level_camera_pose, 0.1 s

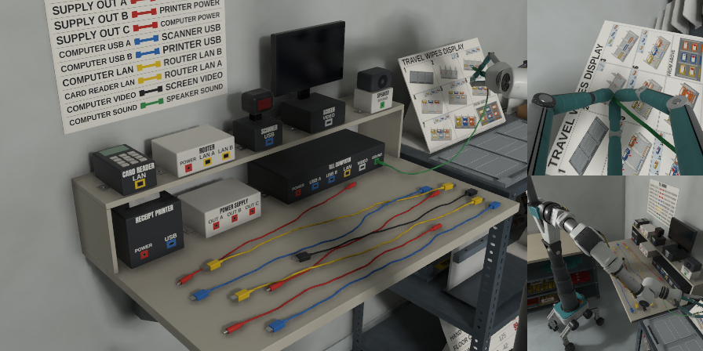R 635 522 1827, -1 18 98, -1 98 -18, 3, tips 0 -10 200, 6 3 200, -6 3 200. Base. Camera 1621, 0 42 91, 100 1 0
R659631707499518598499598482003t500500500i500500500m500500500 B500500500

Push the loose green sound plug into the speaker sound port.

R656641703496518598501598482000t500507498i496496498m505495498
